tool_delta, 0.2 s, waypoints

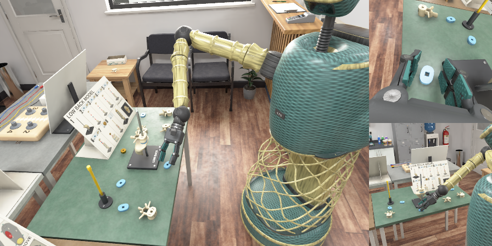R -146 816 806, -35 61 -71, -90 1 44, 49. Base. Camera 860, -5 60 80, 100 8 0

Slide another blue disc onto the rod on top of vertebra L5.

R493500511500500500500 B500500500
